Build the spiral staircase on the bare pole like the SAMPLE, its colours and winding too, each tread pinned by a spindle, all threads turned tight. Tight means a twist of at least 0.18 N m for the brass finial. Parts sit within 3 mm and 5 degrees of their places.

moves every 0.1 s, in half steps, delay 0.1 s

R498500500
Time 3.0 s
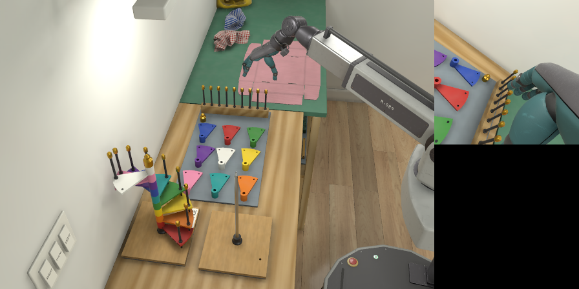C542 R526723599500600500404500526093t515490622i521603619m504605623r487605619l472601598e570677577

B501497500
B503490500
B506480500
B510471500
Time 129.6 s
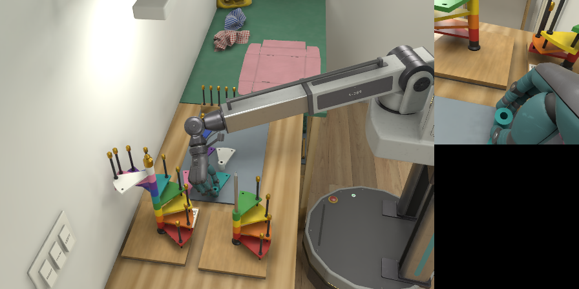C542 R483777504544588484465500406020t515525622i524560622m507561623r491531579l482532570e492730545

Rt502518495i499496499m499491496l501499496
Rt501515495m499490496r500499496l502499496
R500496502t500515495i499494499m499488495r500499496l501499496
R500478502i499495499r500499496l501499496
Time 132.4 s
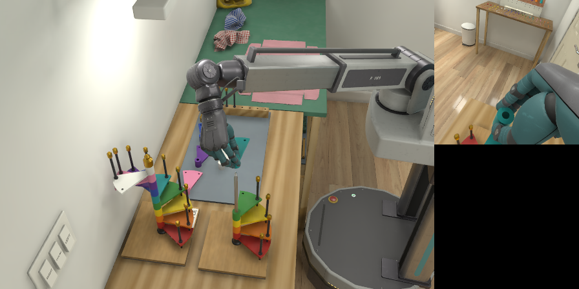C542 R500693455542590493481501402015t515529622i523559622m506560623r492528564l483531556e503655499

hold
hold
R499500504
hold
R499498504
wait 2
R500504502501498504500
R502514498500494508500
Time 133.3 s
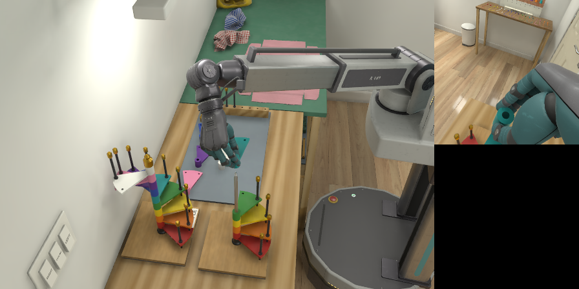C542 R500693456542590492481501402015t515529622i523559622m506560623r492528564l483531556e503655499

R502526498500492510500
R500536500
R500540502501498504500
R500538502
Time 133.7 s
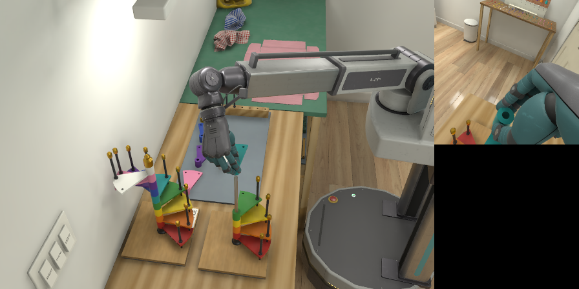C542 R501698455537593495485500401015t515529622i523559622m506560623r492528564l483531556e504659498

R498544502
R498558502
R498572502
R498588502
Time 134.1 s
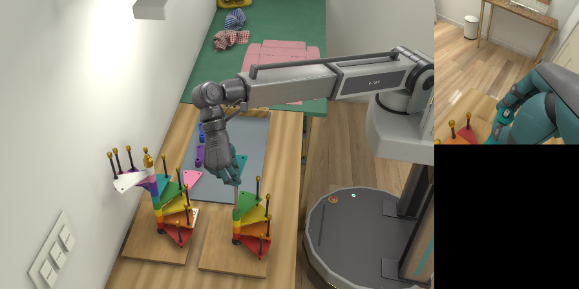C542 R501709455536593495486500401015t515529622i523559622m506560623r492528564l483531556e505668498

R498596502
R498598502
R498584502
R498562502t499516494i500498499m499487494
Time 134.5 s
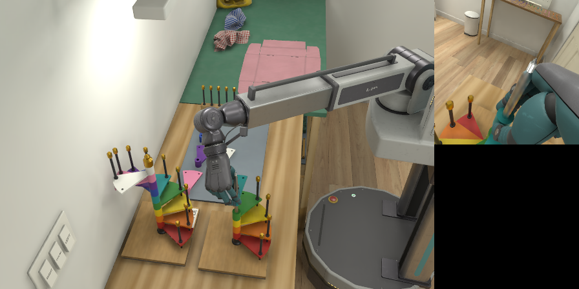C542 R501732455537593495486500401015t515529622i523559622m506560623r492528564l483531556e505686498

R498538502
R498516502
hold
hold
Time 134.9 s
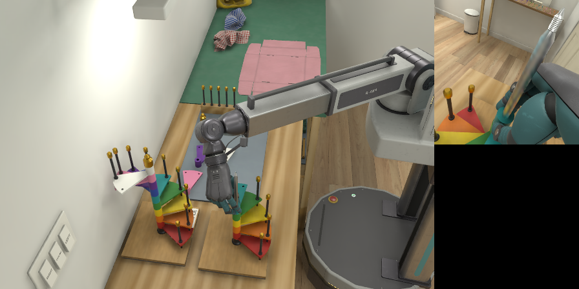C542 R501739455536593495486500401015t515529622i523559622m506560623r492528564l483531556e505695498

hold
Rt499508498i500499500m500493497r500500499
R498498502t500501500i500501500m500501500r500499500l499500500
Rt500499500r499500500l500500499
Ri500501500r500501500l501500500
Rt500499500i500501500m500501500r500501500l501500500
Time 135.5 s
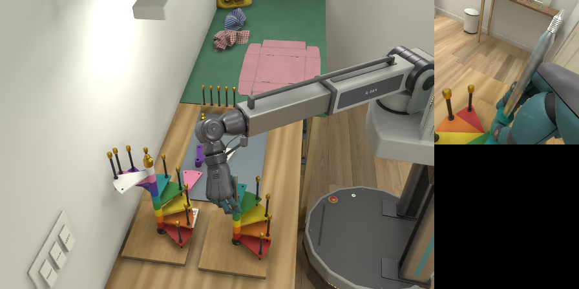C542 R501739455536593495486500401018t515528622i523560622m506562624r492528565l483531556e505694498

Ri500502500
Rt500496499i500505500m500505499l500500501
Rt500492499i500510501m500511499r500501506l500500506
Rt500494500i500509501r500501507l499500510
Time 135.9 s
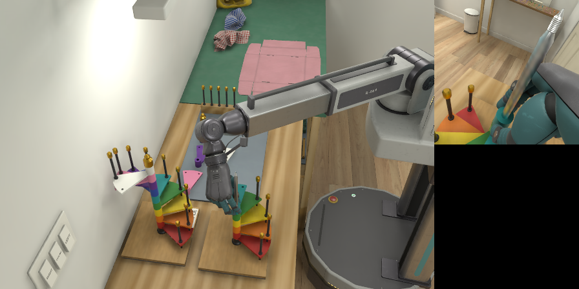C542 R501739455536593495486500401022t515526622i523562622m506564623r492529565l483531556e505694498

Rt500498501i500507501m500506500r500501504l499500506
R497496503m500501500r499501503l499501507
R483486506r499501503l500501506
R469476509500504500500t500501500
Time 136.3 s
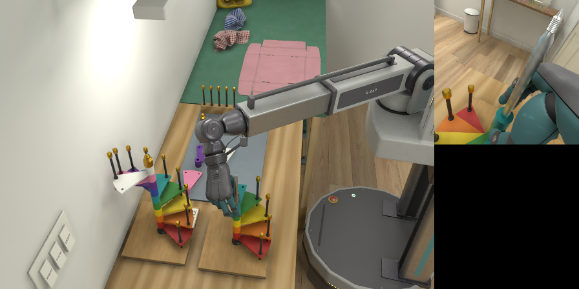C542 R501739455536593495486500401037t515521622i523572623m506573623r492530571l482531564e505694498

R465474516500516502500r500501503l501501504
R469476527501526504500r500501503l500501502
R475478543501534504500l500501502
R480480556501538506500i500501500r500500501
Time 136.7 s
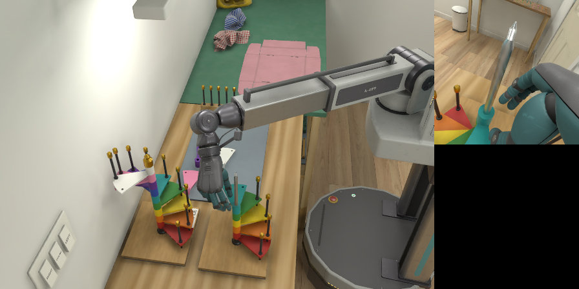C542 R494734458534594492475500403036t515522622i523572623m506573623r491531577l482532569e503690502

R485486567501538506500
R491490576503536503500
R494494581503536503500
R499496584503538503500
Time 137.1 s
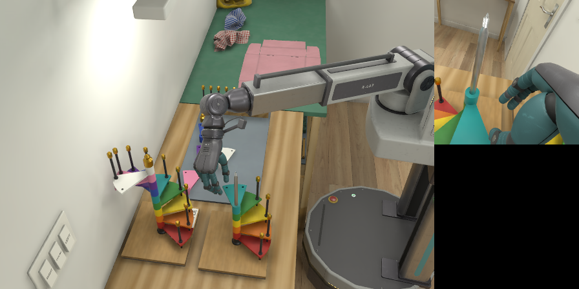C542 R490730471528595484449501414036t515522622i523573623m506573623r491532578l481532570e510686516

R502498588503538503500
R502498588505536503500
R502500590505536503500
R504502589505538503500
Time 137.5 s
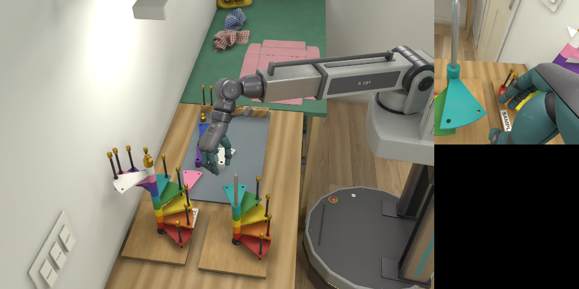C542 R490730490520596479427501432036t515522622i523573623m506573623r491532578l481532570e521686530

R506504591505538503500
R508504590507538503500
R508504588506536501500
R507504587506536501500
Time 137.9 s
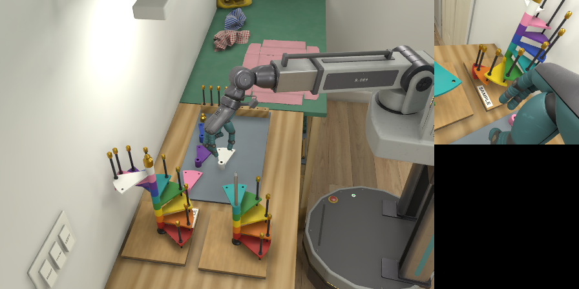C542 R491730507513597477412501452036t515522622i523573623m506573623r491532578l481532570e533686543

R507504587506538501500
R507504587506538501500
R509506586506536501500
R509506586506536501500
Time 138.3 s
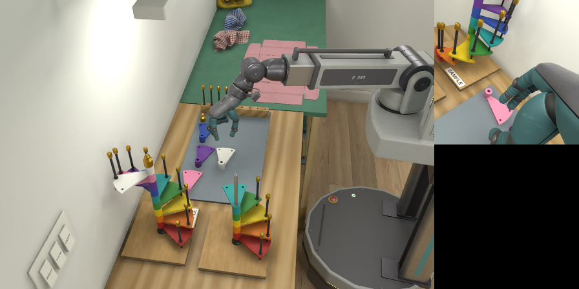C542 R493731528505598479402501482036t515522622i523573623m506573623r491532578l481532570e541687552

R507504587506538499500
R507504587506538499500
R508504588508538498500
R508504588508538498500
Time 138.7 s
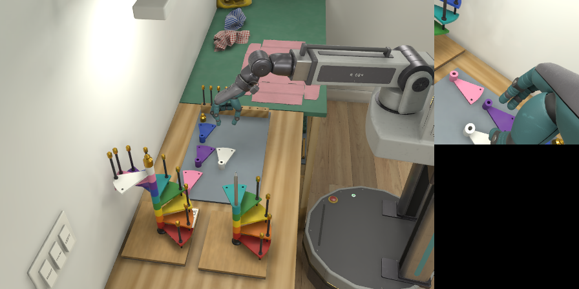C542 R495732546499598481401501510036t515522622i523573623m506573623r491532578l482532570e548687560

R508506588506538499500
R508506590505538497500
R508506590505538497500
R508506590505538497500
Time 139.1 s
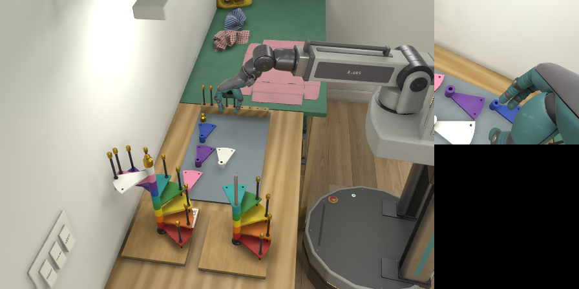C542 R497733565496599486408502538036t515522622i523573623m506573623r491532578l482532570e551688567

R508506590507538494500
R508506590507536494500
R508508590505536495500
R508510590505538495500
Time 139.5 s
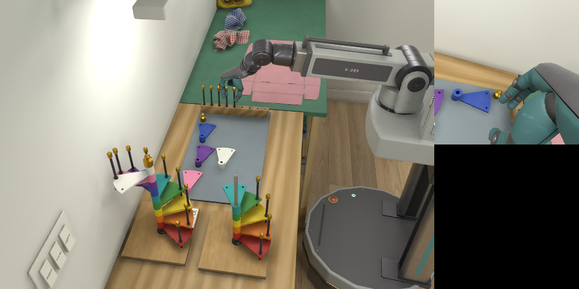C542 R499734585495599491422502562036t515522622i523573623m506573623r491532578l482532570e550688575

R508510588505538495500
R507512585505538495500
R506516579505538493500
R504518571505538493500
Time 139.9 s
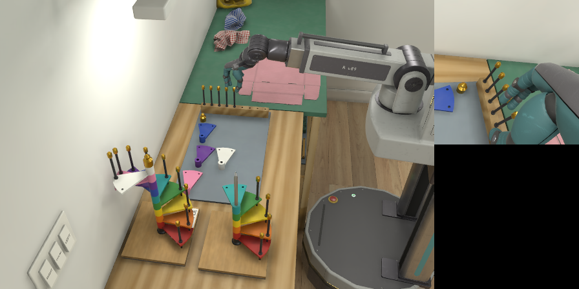C542 R501736604496600494442502582036t515522622i523573623m506573623r491532578l482532570e547689584

R503522559503538493500
R502524545503536493500
R500522527503528493500
R499516513501518496500
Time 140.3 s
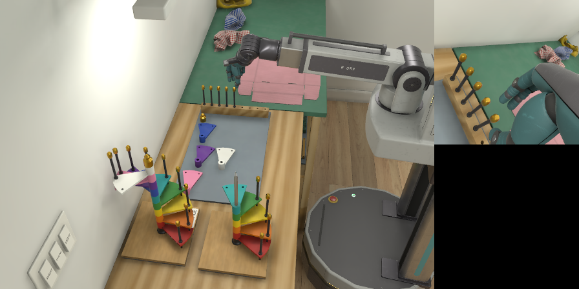C542 R502741616499600497467503594036t515522622i523573623m506573623r491532578l482532570e540692589

R499508504502510498500
hold
hold
hold
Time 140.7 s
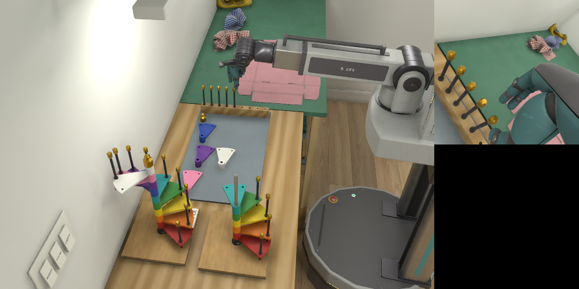C542 R503743618500600498476502597036t515522622i523573623m506573623r491532578l482532570e537694589

hold
hold
R500502500
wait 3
R498514502t500504500i500495500m500497500
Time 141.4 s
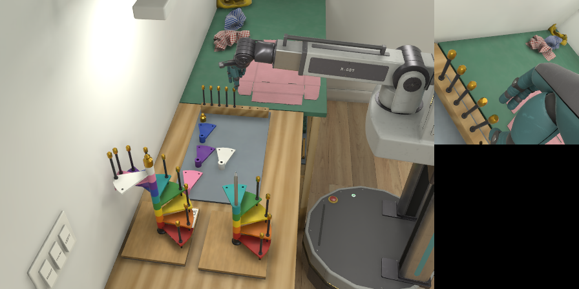C542 R503743618501600498476502597036t515522622i523573623m506573623r491532578l482532570e537694589

R498528502498498500500t500506500i500494500m500494500
R500530502i500494500m500496500
R500524502t500505500i500494500m500495500
R498516502t500505500m500496500
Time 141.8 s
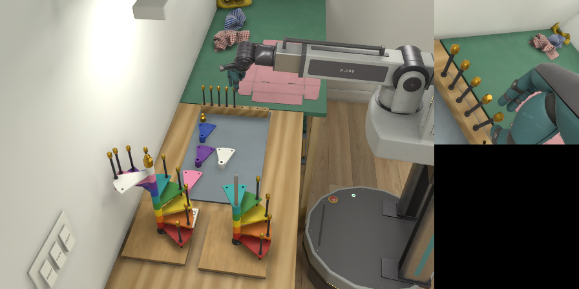C542 R503747618500600497475503597028t515526622i523568623m506569623r491532578l482532570e538698590

R498512502m500496500
Rt500505498i500496499r500499499l501500500
Rt500501500i500499500
Rm500499500
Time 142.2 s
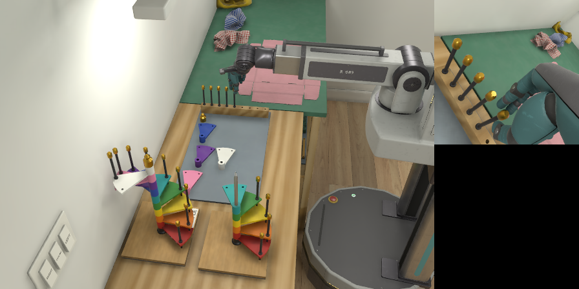C542 R503750618500600497475503597016t515532622i523563623m506564623r491531578l482532570e538700590

hold
Rt500501500i500499500m500499500l500500501
Rt500505500i500495499m500496500
Rt500505500i500495499m500496500
Rt500505500i500496499m500495500
Rt500505500i500497499m500495500
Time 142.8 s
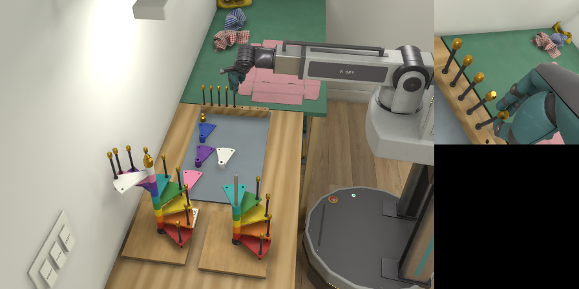C542 R503750618500600497475503597009t515535622i524559622m506560623r492531578l482532570e538700590

Rt500500499m500501500
Rt500505498i500502501m500499499r500500499l501500500
Rt501510496i499500500m500496498r500499497l501500497
Rt501513495i499497499m499493497r500499496l502499496
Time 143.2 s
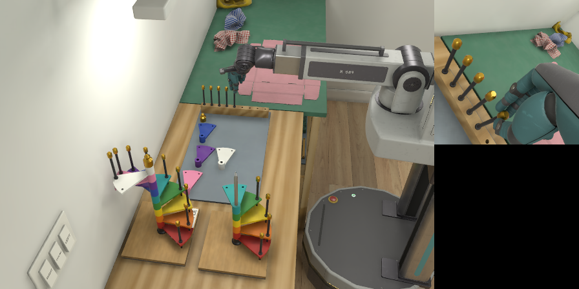C542 R503750618500600497475503597008t515536622i524558622m506559623r492531578l482532570e538700590

Rt501509496m499494497r500499496
Rt500506498m500495498r500499496l502500496
Ri499497499m500495498r500499496l501499496
Rr500499496l501499496
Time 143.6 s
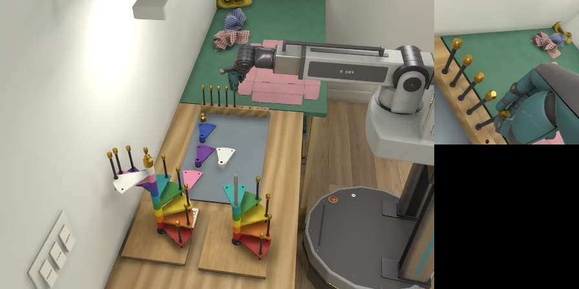C542 R503750618500600497475503597005t516538621i523558622m506558622r492530574l483531566e538700590

Rt500508497r500499496l501499496
Rr500499496l501500497
Rr500499496l501500497
Rr500499496
R498498500m500495498r500500496l500501498
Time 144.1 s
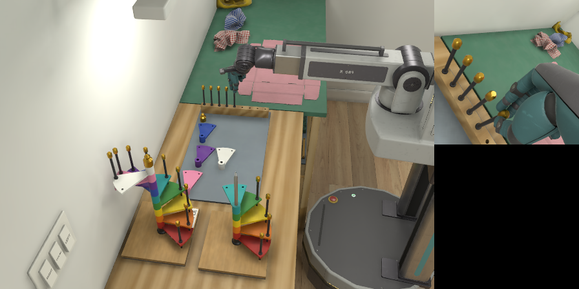C542 R503750618500600497475503597005t516538621i523558622m506558622r492528569l484530560e538700590

R500480500
R500460500t499509497l500501499
R500448492500498498500i500496500r500501497
R499446478501494496500m500494498
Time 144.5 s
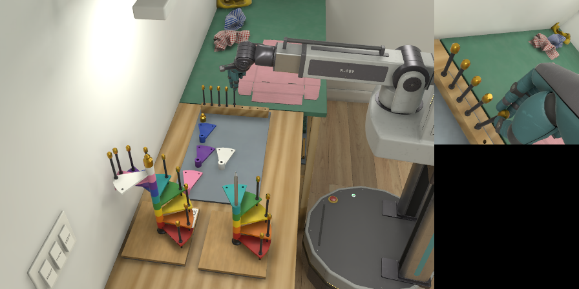C542 R503747618500600497475503597005t516538621i523558622m506558622r492528566l483531557e538696589

R501450449503492493500m500494497
R502458420503490493500t500510496i499496499m500493497
R503466405501490496500
R504470401501490496500
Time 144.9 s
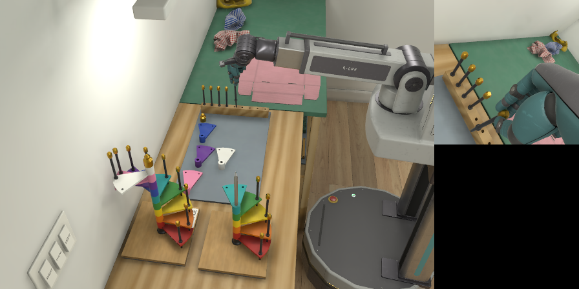C542 R503736609504600499471502596005t515538622i524558622m506559623r492529564l483531556e538687580

R504474401499490496500
R502476399499490496500
R502476399500492498500
R504476399500492498500
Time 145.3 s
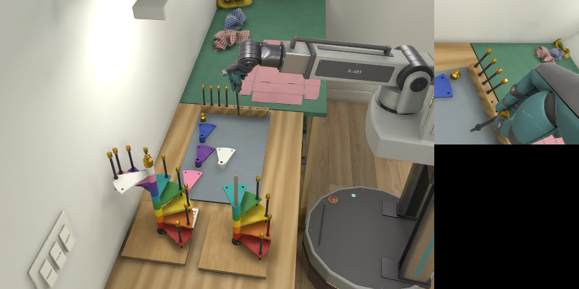C542 R504729585507600500463502593005t515538622i523558622m507559623r492529564l483531556e539682563

R504476399498490498500
R502476399498490498500
R500478400498492500500
R500478400498492500500
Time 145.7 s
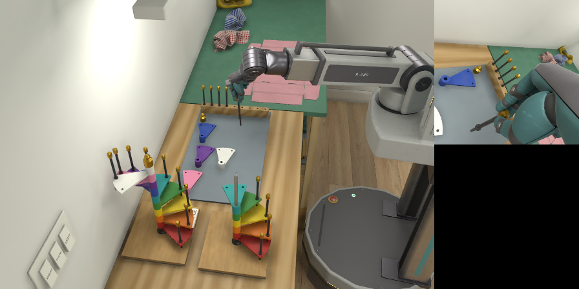C542 R505723562507600501457502590005t515538622i523558622m507559623r492529564l483531556e541678545

R500478400498492500500
R502478399498490500500
R500478400498490500500
R500478400496492501500
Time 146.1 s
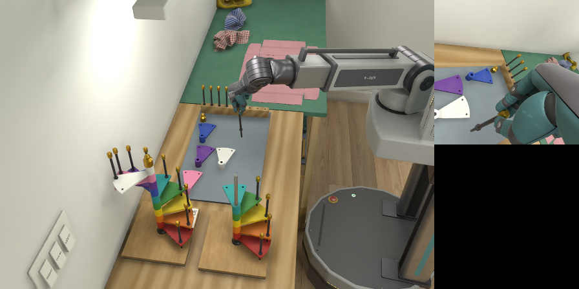C542 R506718540506600502451502587005t515538622i523558622m507559623r492529564l483531556e542674527

R500478400496492501500
R500478402498492502500
R500478400498492502500
R500480400496492501500
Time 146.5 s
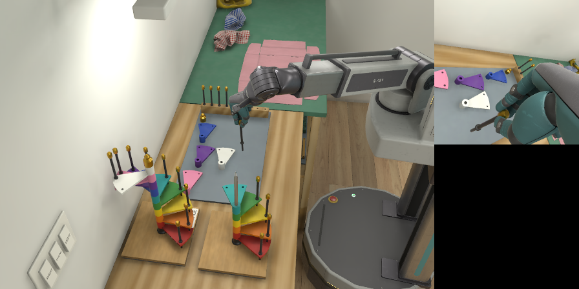C542 R506714520506600501446502584005t515538622i523558622m507559623r492529564l483531556e542669508

R500482400496494501500
R500482402497494503500
R500484402497492503500
R499488406497492503500
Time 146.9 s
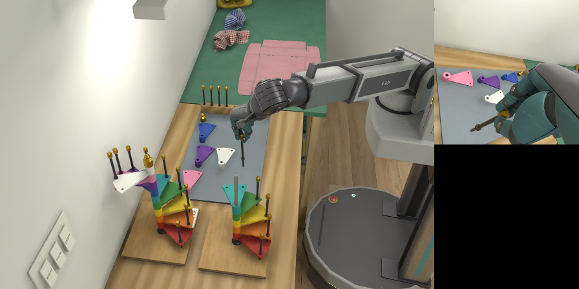C542 R506709494503600500442502581005t515538622i523558622m507559623r492529564l483531556e543665490

R499498424497494503500
R499506451496494501500
R499506478
R499500496498498500500
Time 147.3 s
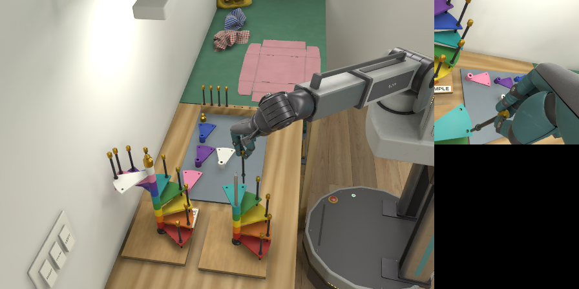C542 R506709477502600499437502578005t515538622i523558622m507559623r492529564l483531556e543664476

hold
hold
hold
hold
Rt500509497m499493497
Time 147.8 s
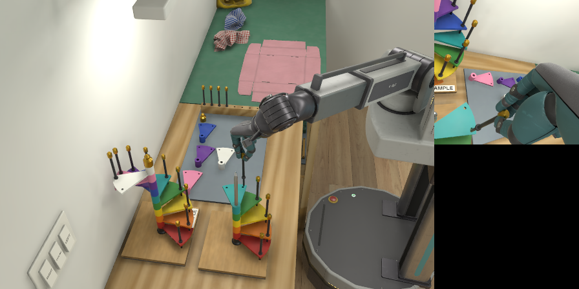C542 R507709476502600498437502577005t515538622i523558622m507559623r492529564l483531556e544664476

R497500505
hold
hold
hold
R497504505
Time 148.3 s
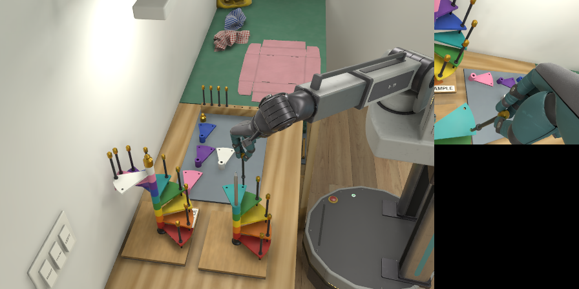C542 R506709477502600498437502577005t515538622i523557622m506558622r492529564l483531556e544664476

R495510507
R495512507
R497510507
R497506505
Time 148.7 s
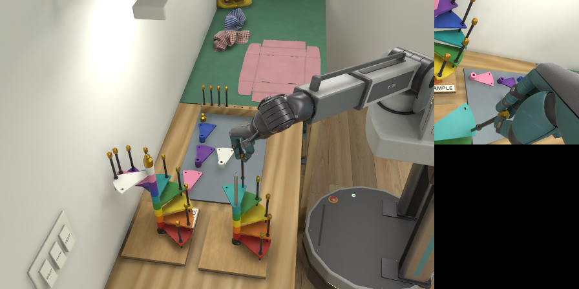C542 R506711477502600498437502577005t515538622i523557622m506558622r492529564l483531556e543666477

hold
R498500502
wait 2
R499504504
R499506506
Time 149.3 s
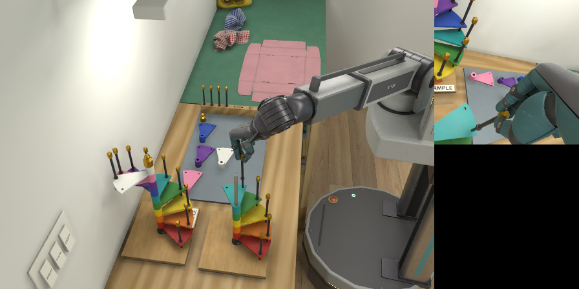C542 R506712478502600498437502577005t515538622i523557622m506558622r492529564l483531556e543667477

R499508504
R498506502
R498504502
hold
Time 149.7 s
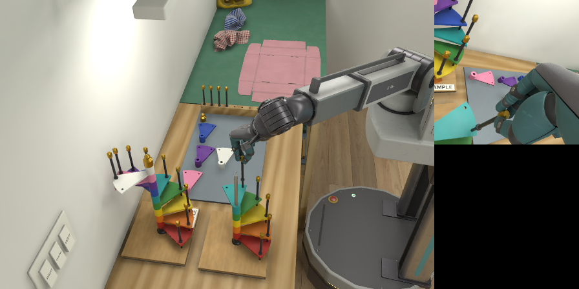C542 R506713478502600498437502577005t515538622i523557622m506558622r492529564l483531556e543668477

hold
hold
R498508502
R498516502
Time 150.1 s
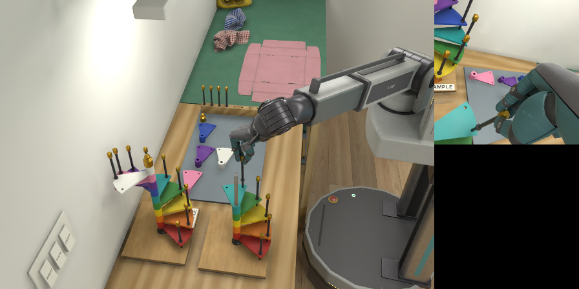C542 R506714478502600498437502577005t515538622i523557622m506558622r492529564l483531556e543668477

R498520502
R498520502
R497516503t499509496
R497510503
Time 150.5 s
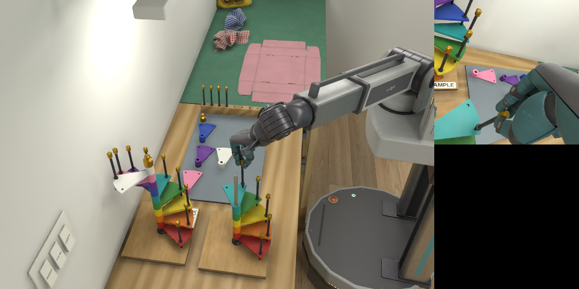C542 R506718478502600498437502577005t515538622i523557622m506558622r492529564l483531556e544672477

R498508502
R498506502
R498504502
R498504502
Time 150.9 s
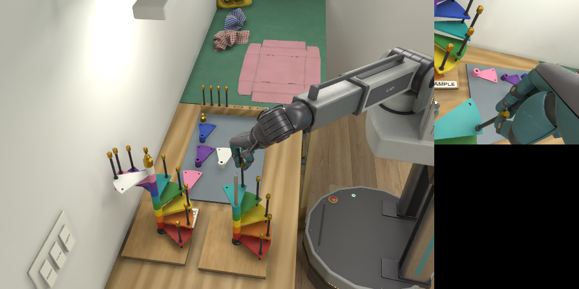C542 R506720478502600498437502577005t515538621i523557622m506558622r492529564l483531556e543674477

R504506501
R508506500
R504504501
hold
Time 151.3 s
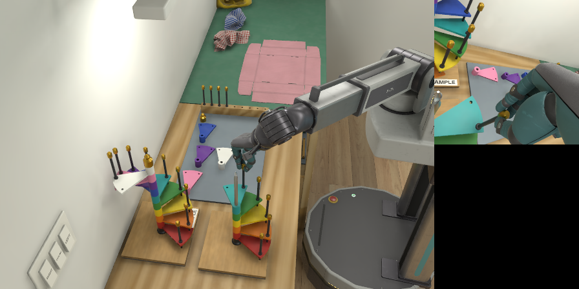C542 R507721478502600498437502577005t515538621i523557622m506558622r492529564l483531556e544675477

hold
Rt500504499i500499500m500497499r500500499
R498498502t501500500i500501500m500501500r500500499
Rt500499500r499500500
Ri500501500m500501500r499500500
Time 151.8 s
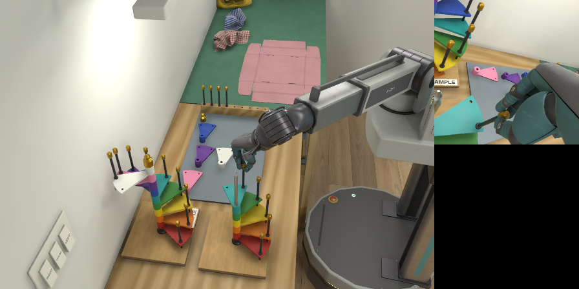C542 R507721478502600498437502577006t515537622i523558622m506559623r492529564l483531556e544675477

Rt500499500i500501500m500501500r500500499
Rm500501500r501500500
Rt500495500i500506501m500505500l500500501
Rt500492500i500509501m500508500r500500503l500500502
Rt500489500i500511501m500511500r499501509l499500506
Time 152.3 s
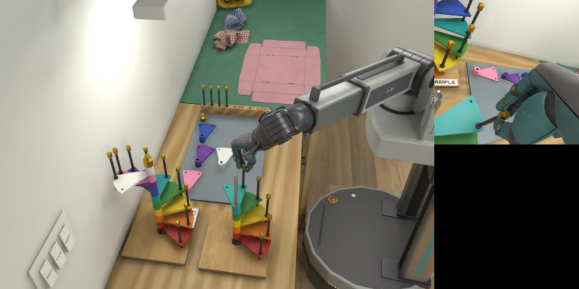C542 R507721478502600498437502577011t515535622i523560622m506561623r493529565l483531557e544675477

Rt500488500i500511500m500511500l499501510
Rt500488500i500511500m500511500r499502508l499501507
Ri500508500r499502505l500501506
Rl500501505
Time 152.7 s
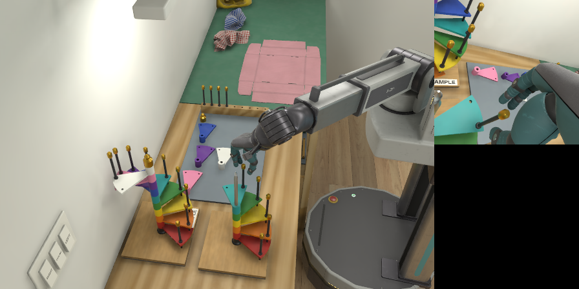C542 R507721478502600498437502577039t515521622i523574623m506575623r492530574l482532565e544675477

Rr500501502
hold
R499484504498502500500
R500464508498504502500l500500501
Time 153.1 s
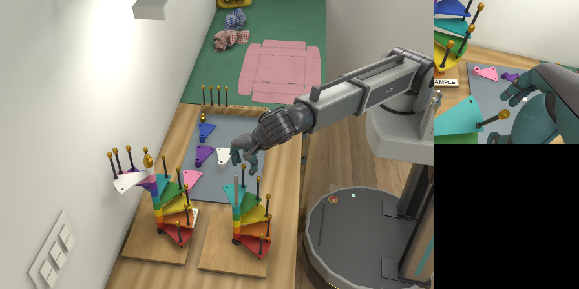C542 R507721478502600498437502577047t515517622i523578623m506579623r491532578l482532570e544675477

R497454531497510505500
R494460563494516510500
R489478589494520510500
R485500604494520510500
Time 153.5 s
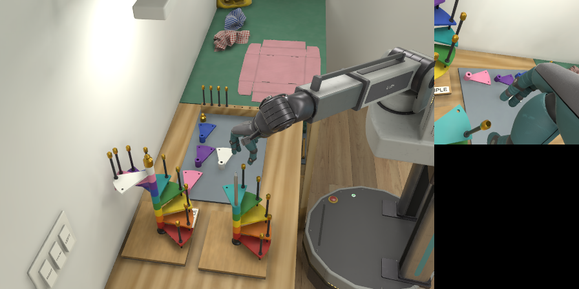C542 R506713484497600495442502582048t515516622i523579623m506579623r491532578l482532570e545668483

R479518605494520512500
R478530603496520511500
R476538602498520509500
R473542598498520509500
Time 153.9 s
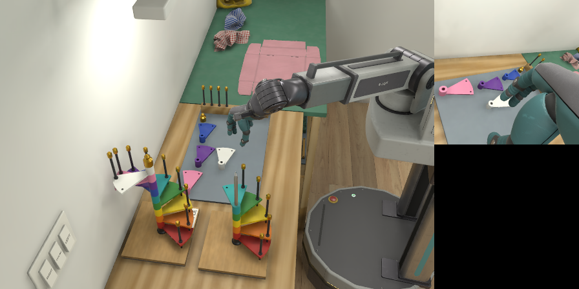C542 R502715506488599492455502589048t515516622i523579623m506579623r492532578l482532570e544672501

R473546596498520511500
R472550595498520511500
R472550593498518511500
R471552591498518509500
